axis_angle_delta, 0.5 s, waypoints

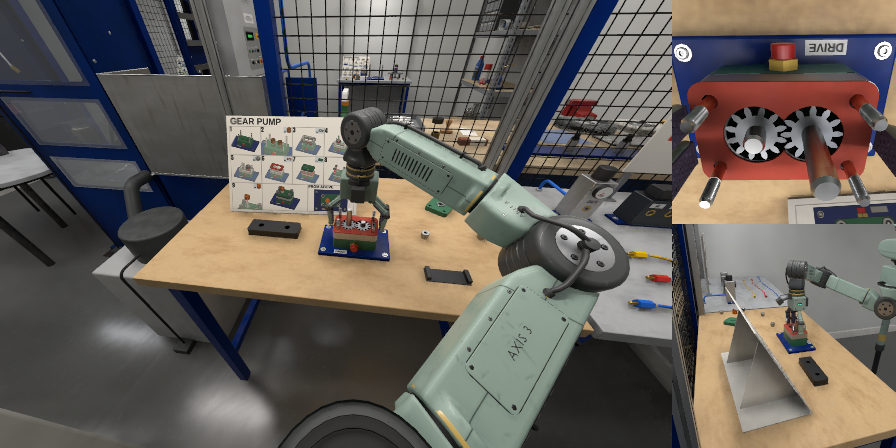R 703 49 917, 0 1 -100, -4 100 1, 120. Base. Camera 240 16 1295, 76 14 -63, 18 -98 0

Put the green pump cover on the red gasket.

position: 0.0 0.0 9.3
